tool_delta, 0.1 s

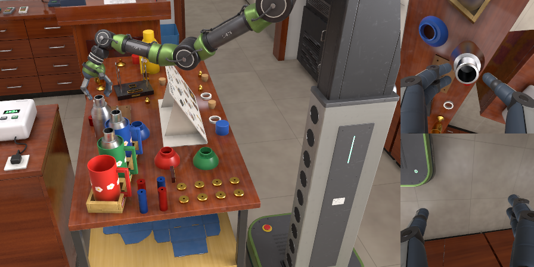R 586 1046 1691, -6 98 21, -29 -21 93, 126, tips 0 -75 146, 12 74 147, -12 74 147. L -433 818 1489, 0 100 0, -86 0 -51, 51, tips 0 34 146, 12 -34 147, -12 -34 147. Base. Camera 1795, -1 57 83, 100 1 0

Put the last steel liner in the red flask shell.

R500500500 L500500521500500500491t500495500i500505500m500505500 B500500500
